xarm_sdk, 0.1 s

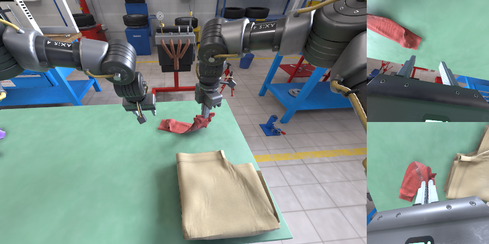R 564 -89 962, 0 0 -100, -91 -42 0, 5. L 590 163 945, 42 3 -91, -7 100 0, 61. Base. Head 0 45. Camera 132 0 1348, 71 0 -71, 0 -100 0
right.set_servo_cartesian([564.0, -89.1, 961.5, -179.9, -0.2, -65.5])
right.set_gripper_position(39)
left.set_servo_cartesian([590.0, 163.4, 945.0, -179.7, 24.9, -175.8])
left.set_gripper_position(471)
base.move(0.0, 0.0, 0.0)
head.move(0.0, 45.0)

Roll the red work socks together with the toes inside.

right.set_servo_cartesian([562.7, -86.6, 967.3, -179.9, -0.2, -66.7])
right.set_gripper_position(25)
left.set_servo_cartesian([586.9, 165.4, 950.0, -176.6, 21.3, -172.3])
